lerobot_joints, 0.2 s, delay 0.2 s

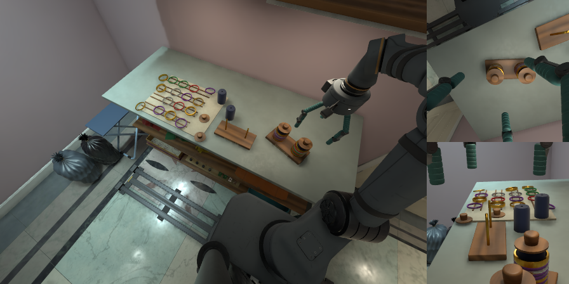R joints 30 -49 14 101 -23 79 -23, 503 24 260, -1 -1 -100, -35 94 -1, 128. Torso joints 771. Base. Camera -2 200 788, 43 24 -87, 49 -87 0
{"j1.pos": 30.0, "j2.pos": -49.2, "j3.pos": 13.6, "j4.pos": 100.7, "j5.pos": -23.0, "j6.pos": 78.7, "j7.pos": -23.3, "grip.pos": 100, "t1.pos": 771.4, "forward.pos": 0.0, "left.pos": 0.0, "turn_left.pos": 0.0}

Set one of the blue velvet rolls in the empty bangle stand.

{"j1.pos": 43.4, "j2.pos": -66.0, "j3.pos": 24.5, "j4.pos": 102.9, "j5.pos": -17.2, "j6.pos": 61.9, "j7.pos": -38.7, "grip.pos": 100, "t1.pos": 771.2, "forward.pos": 0.0, "left.pos": 0.0, "turn_left.pos": 0.0}
